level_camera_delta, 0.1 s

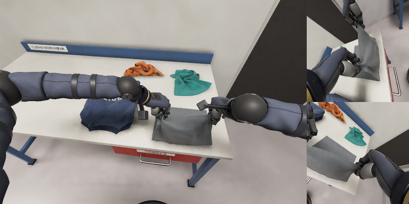R 230 462 323, 0 100 1, 13 -1 99, 0, tips 12 37 125, 21 51 126, 4 51 126, -13 47 122, -28 49 109. L 30 487 346, 5 100 1, -94 5 -35, 0, tips 16 -43 123, 22 -59 127, 4 -56 125, -12 -50 122, -27 -53 110. Base. Head 6 49. Camera 1473, 0 75 66, 100 0 0

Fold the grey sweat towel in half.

R504506520495499501500t505529488i498483492m501493496r500501500l500500500 L504506516498498500500t501485494i497515494m501506497r500500500l500500500 B500500500 E500500
